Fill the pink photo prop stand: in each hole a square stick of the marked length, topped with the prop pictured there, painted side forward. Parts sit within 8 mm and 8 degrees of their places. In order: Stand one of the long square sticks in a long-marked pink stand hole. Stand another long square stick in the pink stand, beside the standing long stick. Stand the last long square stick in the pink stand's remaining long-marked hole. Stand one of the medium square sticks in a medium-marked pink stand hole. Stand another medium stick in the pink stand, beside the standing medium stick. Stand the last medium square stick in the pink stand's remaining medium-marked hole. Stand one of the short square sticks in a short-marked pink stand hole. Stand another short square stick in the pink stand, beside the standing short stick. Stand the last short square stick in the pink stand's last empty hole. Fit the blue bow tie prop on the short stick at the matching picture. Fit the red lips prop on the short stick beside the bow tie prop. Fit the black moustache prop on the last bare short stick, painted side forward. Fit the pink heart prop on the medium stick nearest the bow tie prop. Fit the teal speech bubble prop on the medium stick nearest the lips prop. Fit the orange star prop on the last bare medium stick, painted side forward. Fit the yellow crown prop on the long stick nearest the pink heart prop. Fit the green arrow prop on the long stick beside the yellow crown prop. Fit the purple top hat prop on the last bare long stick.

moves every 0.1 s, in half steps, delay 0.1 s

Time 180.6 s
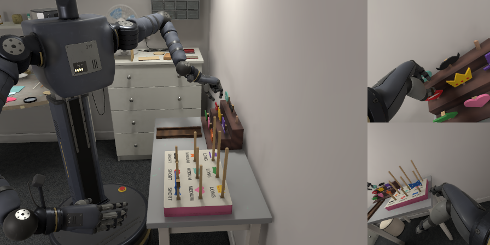C528 R442648408530546584595492471096t515488623i521606624m504606625r487607622l472604602e347605421 L539641590534594502406534496011t515472624i515435625m506457574r490459566l478460559e470557645

L507530534
L503526512
L500514500
hold
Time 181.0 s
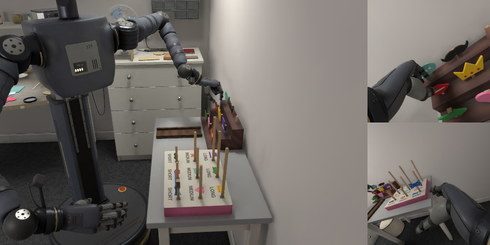C528 R442648408530546584595492471096t515488623i521606624m504606625r487607622l472604602e347605421 L541647596534594502406534496011t515472624i515435625m506457574r490459566l478460559e468557646

hold
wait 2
L502508500
L502518500
L500526500e525506488
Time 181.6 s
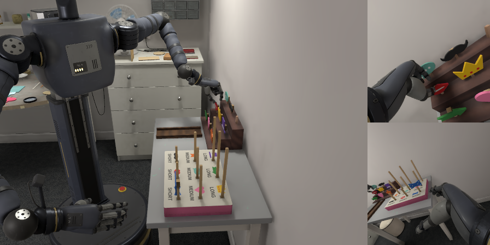C528 R442648408530546584595492471096t515488623i521606624m504606625r487607622l472604602e347605421 L541648596534594502406534496011t515472624i515435625m506457574r490459566l478460559e470558645

L500532500e535504483
L500528500e537498481
L500520500i500499500e527498486
L500512500500498500500e517500491
